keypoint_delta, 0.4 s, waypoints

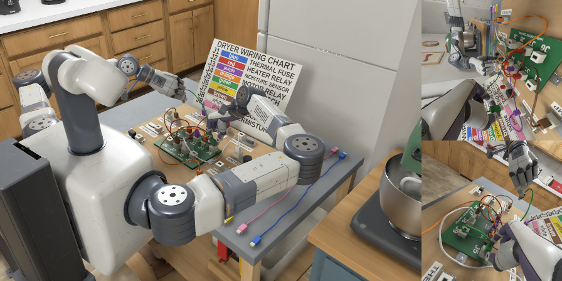R 1 728 1050, -15 98 -12, -70 -2 71, 2, tips 16 35 124, 16 60 125, 7 45 63, -10 43 56, -22 41 51. L -116 639 1203, 54 65 53, -70 0 71, 4, tips 16 -33 125, 16 -60 125, 6 -44 65, -10 -42 58, -21 -41 53. Base. Camera 789, -1 57 82, 100 2 0

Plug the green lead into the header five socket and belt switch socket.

R504513498490499505497498499t502529486i505470485m500500500r500500500l501499500 L501500501502501496496501503t501493498i501505498m500500500r500500500l500500500 B500500500
